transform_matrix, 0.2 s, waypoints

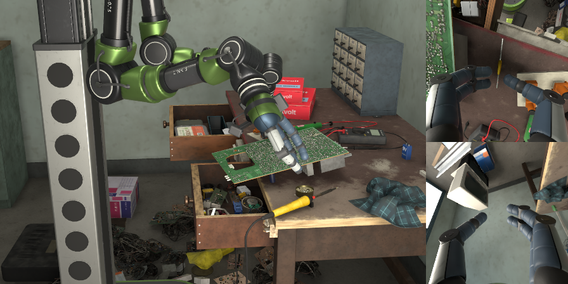R 405 -465 225, 55 -15 -82, 26 96 0, 34, tips 0 -26 145, 12 25 146, -12 25 146. L 438 208 34, 5 -15 -99, -23 96 -16, 18, tips 0 19 130, 12 -16 130, -12 -16 131. Base. Camera 198 -1480 637, 4 94 -34, 100 -4 -1
right matrix: -0.793 0.265 0.548 0.405 0.216 0.964 -0.153 -0.465 -0.569 -0.003 -0.822 0.225; gripper: 0.034; thumb: 0.000 -0.026 0.145; index: 0.012 0.025 0.146; middle: -0.012 0.025 0.146
left matrix: -0.972 -0.228 0.054 0.438 -0.234 0.961 -0.147 0.208 -0.019 -0.155 -0.988 0.034; gripper: 0.018; thumb: 0.000 0.019 0.130; index: 0.012 -0.016 0.130; middle: -0.012 -0.016 0.131
base: 0.000 0.000 0.000

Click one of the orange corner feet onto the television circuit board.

right matrix: -0.793 0.265 0.549 0.405 0.216 0.964 -0.152 -0.465 -0.569 -0.002 -0.822 0.225
left matrix: -0.960 -0.203 0.194 0.431 -0.235 0.960 -0.155 0.209 -0.155 -0.195 -0.969 0.072; gripper: 0.017; thumb: 0.000 0.018 0.130
